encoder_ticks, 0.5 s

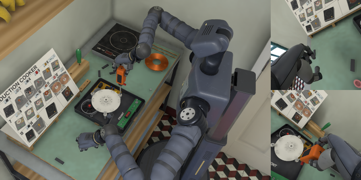R joints 88 35 -85 129 55 -102 100, 451 -91 1073, -2 1 -100, 98 -19 -2, 35, tips 16 20 124, 23 71 125, 5 71 125, -10 43 56, -22 42 51. L joints 58 73 -73 122 42 -63 62, 490 311 963, 0 0 -100, -100 -7 0, 14, tips 18 -26 107, 17 -67 108, 6 -44 74, -10 -40 66, -21 -39 59. Torso joints 757. Base. Camera 209 910 2253, 9 -61 -79, -96 -25 8
3045,2444,1080,3516,2678,886,3190,35,16,20,124,23,71,125,5,71,125,-10,43,56,-22,42,51,2704,2883,1217,3439,2531,1337,2757,14,18,-26,107,17,-67,108,6,-44,74,-10,-40,66,-21,-39,59,757,0,0,2048

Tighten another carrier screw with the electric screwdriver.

3040,2442,1075,3515,2673,880,3203,20,19,60,109,21,49,119,5,52,117,-10,43,55,-21,41,51,2704,2881,1217,3437,2532,1336,2756,14,17,-26,107,18,-67,108,6,-44,74,-10,-40,66,-21,-39,60,757,0,0,2048
